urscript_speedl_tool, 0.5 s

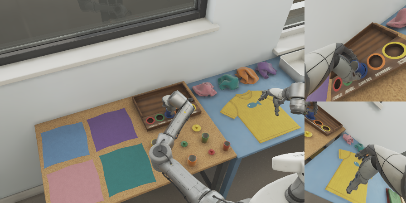R 611 1131 1016, 0 100 0, -38 0 93, 104, tips 9 -10 133, 25 112 135, 7 113 135, -11 113 131. L 88 1269 1117, 0 100 0, 38 0 -93, 37, tips 14 -23 134, 26 -76 135, 6 -78 135, -11 -47 60. Base. Camera 1338, -1 73 68, 100 2 0

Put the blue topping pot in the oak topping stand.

speedl(in_tool([0.000, 0.000, 0.000, 0.00, 0.00, 0.00]), a=5) # right
rq_move(0) # right
set_thumb([0.000, 0.000, 0.000]) # right
set_index([0.000, 0.000, 0.000]) # right
set_middle([0.000, 0.000, 0.000]) # right
set_ring([0.000, 0.000, 0.000]) # right
speedl(in_tool([0.001, 0.000, 0.025, 0.00, 0.00, 0.00]), a=5) # left
rq_move(200) # left
set_thumb([0.000, 0.000, 0.000]) # left
set_index([0.000, 0.000, 0.000]) # left
set_middle([0.000, 0.000, 0.000]) # left
set_ring([0.000, 0.000, 0.000]) # left
set_base([0.000, 0.000, 0.000])
